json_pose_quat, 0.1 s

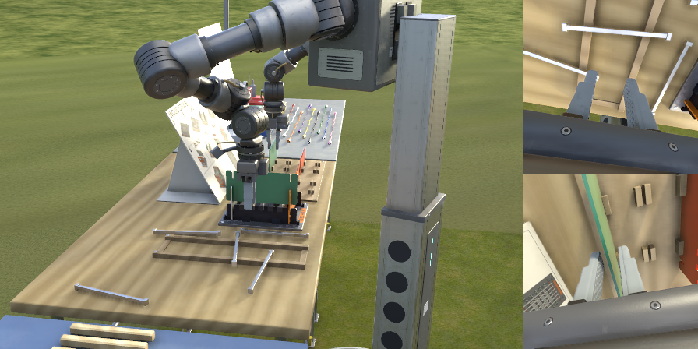R 550 -419 83, -1 0 -100, -94 -35 1, 19. L 226 300 146, 0 0 -100, 35 -94 0, 33. Base. Camera -553 1608 708, 47 -83 -31, -87 -50 1
{"right": {"position": [0.550, -0.419, 0.083], "rotation": [0.004, 0.821, -0.571, -0.002], "gripper": 0.019}, "left": {"position": [0.226, 0.300, 0.146], "rotation": [0.000, 0.984, 0.178, 0.000], "gripper": 0.033}, "base": [0.000, 0.000, 0.000]}

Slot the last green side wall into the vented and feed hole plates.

{"right": {"rotation": [0.004, 0.821, -0.571, -0.001], "gripper": 0.000}}
